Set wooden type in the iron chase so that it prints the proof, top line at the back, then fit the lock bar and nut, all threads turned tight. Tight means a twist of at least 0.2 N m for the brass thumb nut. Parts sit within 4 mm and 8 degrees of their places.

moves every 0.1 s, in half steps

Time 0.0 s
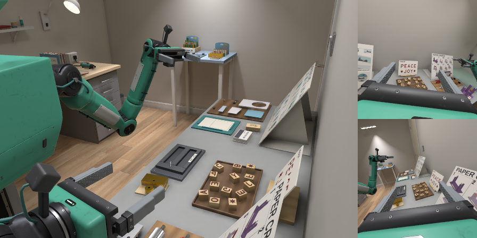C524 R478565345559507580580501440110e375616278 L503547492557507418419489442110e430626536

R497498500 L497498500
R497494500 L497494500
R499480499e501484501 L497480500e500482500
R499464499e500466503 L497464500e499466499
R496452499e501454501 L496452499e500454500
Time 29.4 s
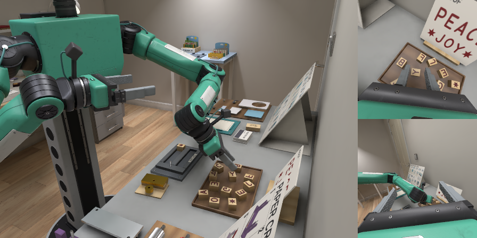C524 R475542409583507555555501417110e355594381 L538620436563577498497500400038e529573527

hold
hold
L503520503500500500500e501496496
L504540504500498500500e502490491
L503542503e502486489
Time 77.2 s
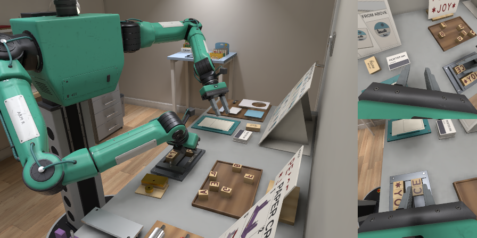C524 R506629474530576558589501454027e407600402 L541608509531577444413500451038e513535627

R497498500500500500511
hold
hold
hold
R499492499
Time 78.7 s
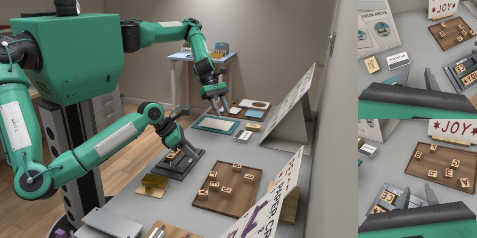C524 R510620448564577499498501400038e397609406 L541608509531577444413500451038e513535627

R503502449499584501500e558440463
R503500452499576501500e576400437
R503500446500578500500e579408461
R501500445501586501500e578434497
R501500442501590501500e579442514
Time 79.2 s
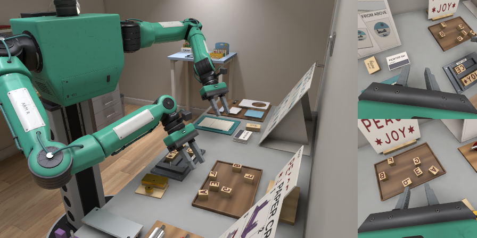C524 R511620434545577455429500430038e414590398 L541608509531577445413500451038e513535627

R502500438501592501500e579434517
R503500430500590503500e574426516
R503500428501584501500e566424514
R504498433500568500500e550434510
R501498445500548500500e532452507
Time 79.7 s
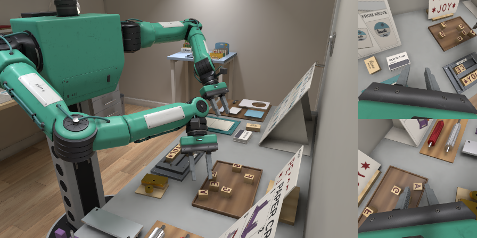C524 R512620416503577436400500495038e431572401 L541608509531577445413500451038e513535627

R499498462500528500500e520470505
hold
R497498497
hold
hold
R500514500501502499500e506496505
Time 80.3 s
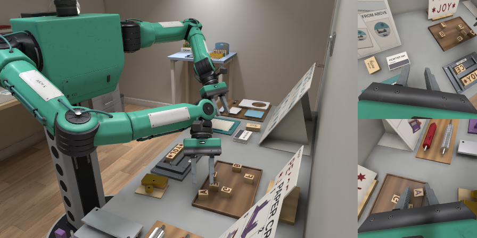C524 R512620412498577436400500503038e433568400 L541607509531577444413500451038e513535627

R500530500501504499500e510490507
R499534501e512488508
R497530500e509488505
R497522500e509488505
R497514500e509490505
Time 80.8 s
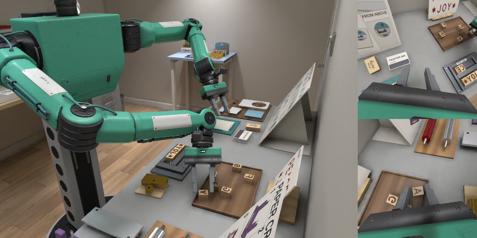C524 R513628412497577437400500505038e436565401 L541608509531577444413500451038e513535627

Re506492503
hold
hold
R497498500500500500462
hold
